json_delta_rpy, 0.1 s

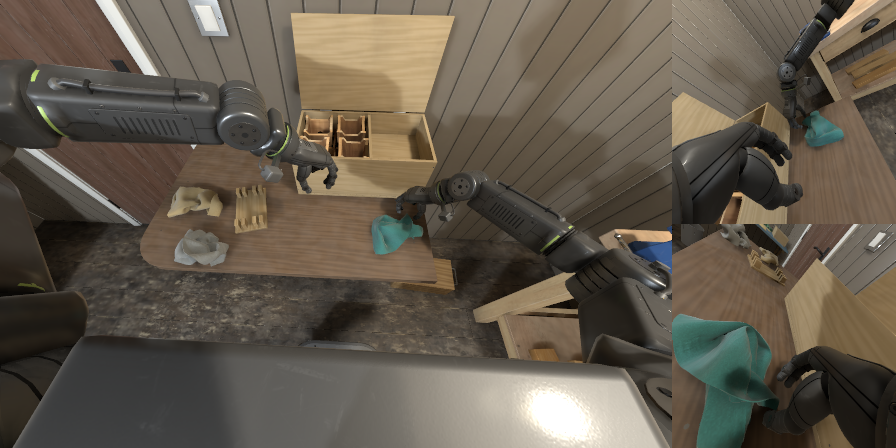R 539 -201 42, 0 0 -100, 54 84 0, 38, tips 13 14 105, 20 65 105, 5 65 105, -8 34 55, -18 33 50. L 448 58 252, 0 0 -100, -48 88 0, 30, tips 12 -18 104, 20 -60 105, 5 -61 105, -8 -34 55, -18 -32 50. Base. Head 3 57. Camera 123 3 614, 54 3 -84, 5 -100 0

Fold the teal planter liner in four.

{"right": {"position": {"x": -0.5, "y": 0.2, "z": -4.4}, "grip": 0.48}}
